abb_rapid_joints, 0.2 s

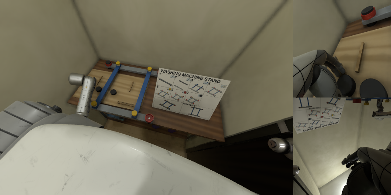R joints -59 13 -19 94 -10 101 -120, 80 -290 192, 44 -35 82, 51 85 9, 104, tips 9 -10 133, 25 112 135, 7 113 135, -11 113 131. L joints -4 23 24 97 4 -71 31, 430 658 33, -1 0 -100, -64 -77 0, 57, tips 13 -14 134, 26 -88 135, 7 -88 136, -11 -44 71. Torso joints 854. Base. Camera 114 28 718, 49 20 -85, 38 -93 0
T_ROB_R: MoveAbsJ [-58.5,12.6,-18.5,93.7,-10.3,100.6,-120.2], vmax, fine, tool0;
T_ROB_R: g_MoveTo 103.7;
T_ROB_R: Set_thumb [8.7,-10.1,133.0];
T_ROB_R: Set_index [24.9,112.4,134.9];
T_ROB_R: Set_middle [6.5,112.8,135.3];
T_ROB_R: Set_ring [-11.4,113.2,131.3];
T_ROB_L: MoveAbsJ [-3.8,22.9,24.0,97.4,3.9,-70.6,31.3], vmax, fine, tool0;
T_ROB_L: g_MoveTo 57.1;
T_ROB_L: Set_thumb [12.6,-14.3,134.0];
T_ROB_L: Set_index [25.5,-87.7,135.5];
T_ROB_L: Set_middle [6.7,-87.5,135.6];
T_ROB_L: Set_ring [-10.7,-43.8,71.2];
Set_torso [854.3];
Set_base [0.0,0.0,0.0];

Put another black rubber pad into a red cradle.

T_ROB_R: Set_thumb [8.8,-9.9,133.1];
T_ROB_R: Set_index [24.9,112.2,134.9];
T_ROB_R: Set_middle [6.5,112.7,135.4];
T_ROB_R: Set_ring [-11.4,113.0,131.4];
T_ROB_L: g_MoveTo 42.5;
T_ROB_L: Set_thumb [14.2,-23.0,134.0];
T_ROB_L: Set_index [25.5,-79.0,135.5];
T_ROB_L: Set_middle [6.7,-78.7,135.6];
T_ROB_L: Set_ring [-10.7,-43.7,71.3];
